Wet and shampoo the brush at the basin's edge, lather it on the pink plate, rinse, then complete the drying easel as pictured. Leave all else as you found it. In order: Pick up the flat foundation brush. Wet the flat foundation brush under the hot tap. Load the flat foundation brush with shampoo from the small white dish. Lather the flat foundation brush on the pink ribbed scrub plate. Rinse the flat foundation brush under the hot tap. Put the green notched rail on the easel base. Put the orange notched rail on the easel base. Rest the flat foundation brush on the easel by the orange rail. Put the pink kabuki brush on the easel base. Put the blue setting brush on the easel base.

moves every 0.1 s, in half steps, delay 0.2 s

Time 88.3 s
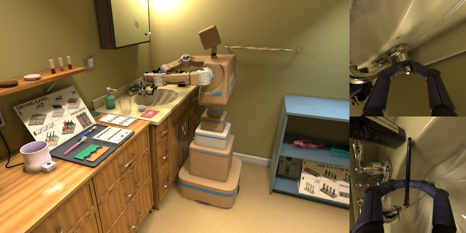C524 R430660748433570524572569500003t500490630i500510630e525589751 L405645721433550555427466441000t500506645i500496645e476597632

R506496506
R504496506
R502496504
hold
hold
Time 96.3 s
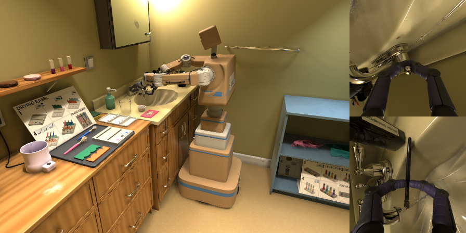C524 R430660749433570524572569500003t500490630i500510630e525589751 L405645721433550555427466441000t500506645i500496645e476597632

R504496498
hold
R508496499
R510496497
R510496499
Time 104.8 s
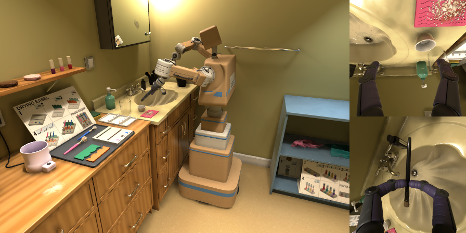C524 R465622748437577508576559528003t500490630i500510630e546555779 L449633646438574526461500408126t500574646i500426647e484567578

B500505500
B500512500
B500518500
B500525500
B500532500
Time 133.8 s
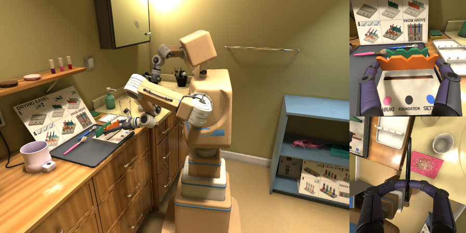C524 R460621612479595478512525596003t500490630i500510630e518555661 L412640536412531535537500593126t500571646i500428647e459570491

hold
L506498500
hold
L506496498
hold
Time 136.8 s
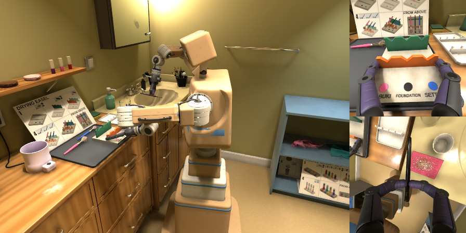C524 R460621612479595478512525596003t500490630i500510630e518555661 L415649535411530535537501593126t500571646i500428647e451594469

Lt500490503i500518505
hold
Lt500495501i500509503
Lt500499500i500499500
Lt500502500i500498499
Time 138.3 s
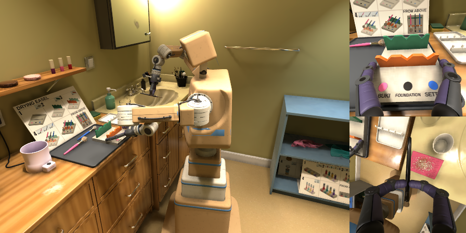C524 R460621612479595478512525596003t500490630i500510630e518555661 L415650535411531535537500593126t500579643i500421644e451594469

L506492498
L508484497
L512474497
L516462497
L520452496e520584448
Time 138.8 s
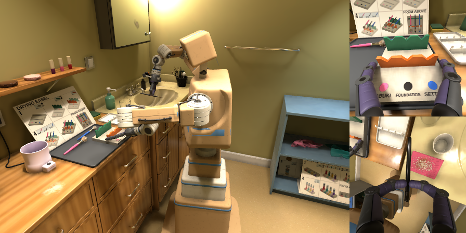C524 R460621612479595477512525596003t500490630i500510630e518555661 L416648534411531535537501593126t500579643i500421644e452599464

L515458493e521566462
L510476493
hold
hold
hold
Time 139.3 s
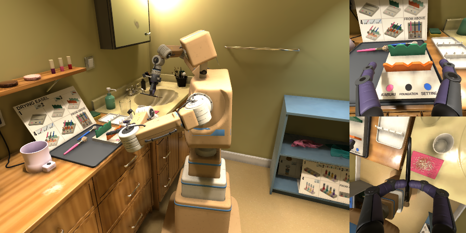C524 R460621612479595478512525596003t500490630i500510630e518555661 L418640533412531535537501593126t500579643i500421644e456614456

hold
hold
L504494500
hold
hold
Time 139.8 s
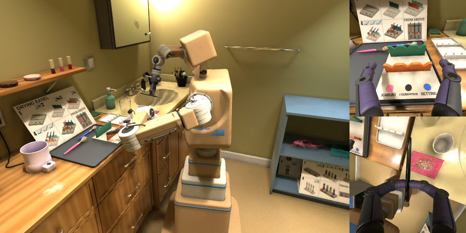C524 R460621612479595478512525596003t500490630i500510630e518555661 L418640533411531535537501593126t500579643i500421644e456614456

R496500478 L492480499505502490500t500493503i500505503
R491504457 L480464502512504477500t500487503i500511503
R488506447 L476460498514506473500i500511502e520552504
R488506449 L478460496514506473500i500511501e492480507
R488506449 L479462494514500471500t500492500i500512500e467398488
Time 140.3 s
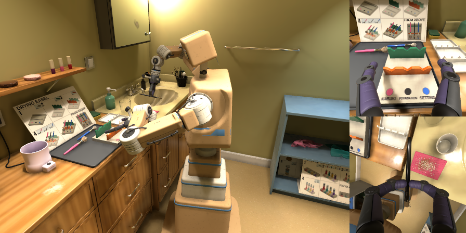C524 R458622606479595478512525596003t500490630i500510630e513554658 L415636534416538538538491592126t500570646i500428646e459621455

R488506447 L479464492514494471500t500493500i500512500e470390480
R488506445 L481468491514494469500t500494500i500512500e487422483
R485508431 L483468489515490461500t500495500i500512500e491422487
R480512417 L485470489518484452500t500494500i500512500e495414492
R477512411i500486490 L487476487518480450500t500493500i500512500e500418494
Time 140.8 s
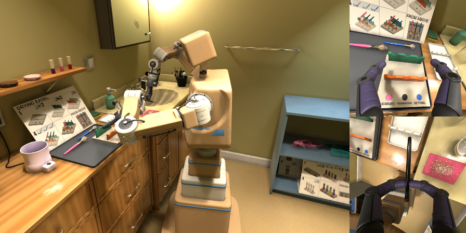C524 R454625591479595478512525596003t500490630i500510630e502552647 L409628533428555543530469590097t500559646i500445647e453597452

R479514411t500510494i500483488 L491482485516476451500t500492500i500512500e502424500
R479514409498498500500t500511493i500481486 L495486482514472453500t500492500i500512500e505430508
R479512411t500513492i500479484 L499490484513470455500t500492500i500512500e507438512
R479514413t500514490i500477481 L503496484513468455500t500492500i500512500e507448515
R477510415t500516489i500475479 L503498484513466455500t500492500i500512500e509450515
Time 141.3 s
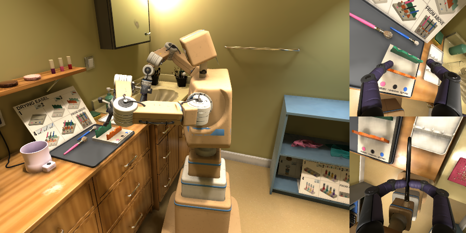C524 R448629567480595478512525596003t500490630i500510630e489552627 L406624529448576539491450586069t500548646i500463647e454577452

R488506445 L505500484511466455500t500491500i500511500e510454519
R499500482 L507504481509466457500t500488500i500505500e508462521
Rt500515490i500477481 L509504483509462459500t500488500i500504500e508466521
R502498504500500502500t500511493i500481486 L509506483507460459500t500488500e506472526
Rt500508495i500486490 L509510481505460460500t500498499i500505499e502484530
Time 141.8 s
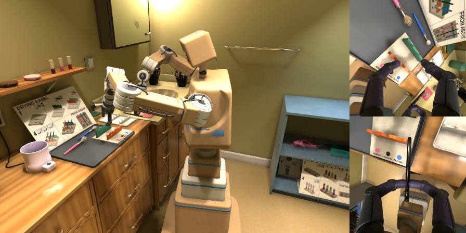C524 R444631553480595477511525596003t500490630i500510630e485553615 L407625524471589535444455570040t500533646i500477647e457565455

Rt500507496i500487491 L508510479505460460500t500496498i500509497e500492530
L511512481505460462500t500498500i500501500e500494528
L513512481503458462500t500494499i500504499e496502530
L513512481503458462500t500492499i500506498e496502530
L513512481501460464500t500501500i500498500e496506528
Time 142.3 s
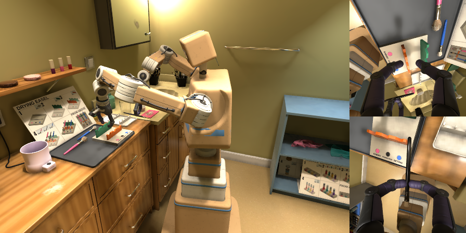C524 R444632553479595478511525596003t500490630i500510630e485553615 L409629518493594533410480539026t500525646i500483645e457562461

L509506487500474478500t500500501i500495502e496508520
Le497506512
hold
hold
L504498500500500500500i500499500
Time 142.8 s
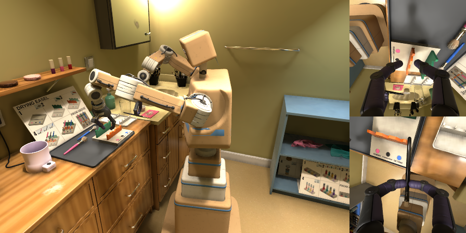C524 R444632553479595478511525596003t500490630i500510630e485553615 L411631515505594534401500516025t500522646i500480647e457562464

hold
hold
R502496504
hold
hold
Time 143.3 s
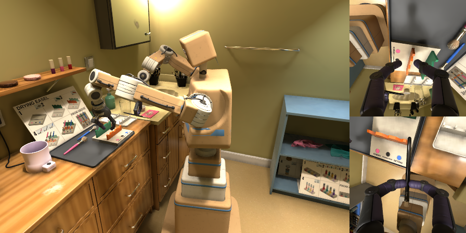C524 R444632553479595478511525596003t500490630i500510630e485553615 L411631515506594534401500516026t500522646i500479647e457563464

hold
B501502499
B506509494
B514520487
B522530480
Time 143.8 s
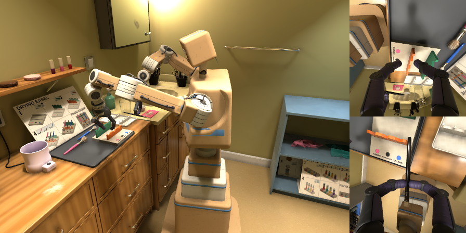C524 R443631553479595478511525596003t500490630i500510630e484553615 L411631515505594534401500516026t500522646i500479647e455563463

B529539474
B534546469
B536549467
L504496500 B536549467
B534547469
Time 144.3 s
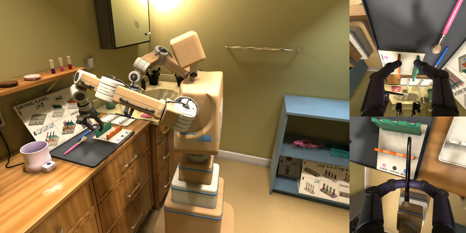C524 R427632546477595480520525595003t500490630i500510630e473553602 L391631511509594533403500525026t500522646i500479647e428563455

B532543471
B527537475
B520528482
B513518489
hold
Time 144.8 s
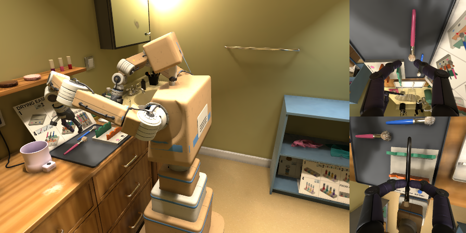C524 R408632539475595482530525592003t500490630i500510630e461553591 L369631508512594532406500535026t500522646i500479647e402562448

hold
hold
hold
hold
hold
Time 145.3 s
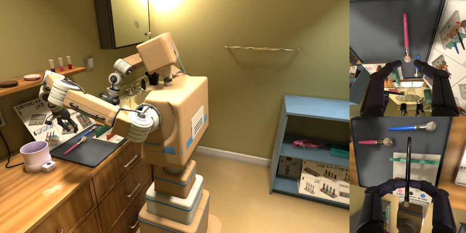C524 R406631538475595482531525592003t500490630i500510630e460553590 L366631508512594532407500537026t500522646i500479647e400562448

hold
R504518500
R504538500
R506542500
R506536498
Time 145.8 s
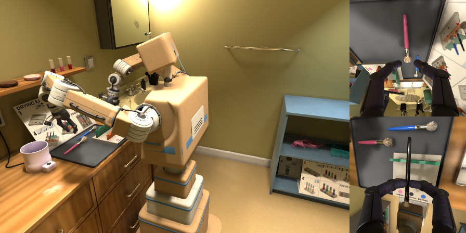C524 R406634538475595483531525592003t500490630i500510630e459556590 L366631507513594532407500537026t500522646i500479647e400563448

R504530498
R504524500
R504518502
R502512502
R502510500
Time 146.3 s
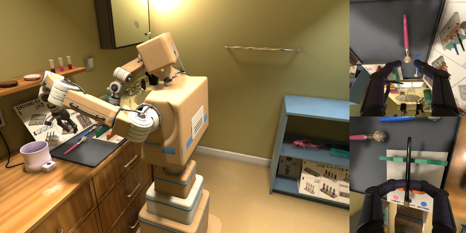C524 R407644537475595483531525592003t500490630i500510630e456560591 L366631508513594532407500537026t500522646i500479647e400563448

R502508500
hold
Rt500509495i500486491
Rt500510493i500484489
Rt500512492i500482487
